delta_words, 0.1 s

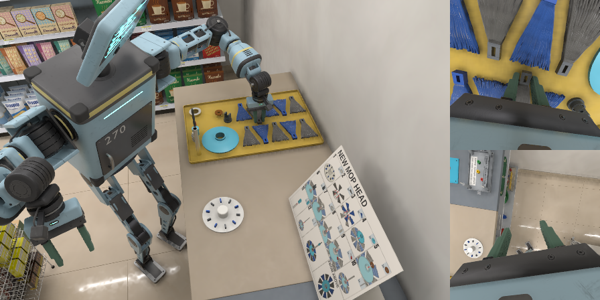R -385 717 370, 17 94 -30, -86 0 -51, 60. L 101 1052 1179, 0 100 0, -99 0 -17, 25. Base. Camera 1073, -4 73 69, 100 5 0

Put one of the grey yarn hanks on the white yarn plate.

R right 0 L right 0 close 13 B500500500
